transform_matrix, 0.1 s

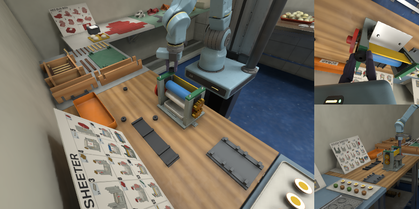R 414 34 197, 1 -1 -100, -54 84 -1, 25. Base. Camera 816 449 539, -41 -58 -70, -78 62 -6
matrix: -0.840 -0.543 0.005 0.414 -0.543 0.840 -0.011 0.034 0.002 -0.012 -1.000 0.197; gripper: 0.025
base: 0.000 0.000 0.000

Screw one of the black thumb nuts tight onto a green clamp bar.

matrix: -0.991 -0.134 0.000 0.419 -0.134 0.991 -0.012 0.035 0.002 -0.012 -1.000 0.197; gripper: 0.000
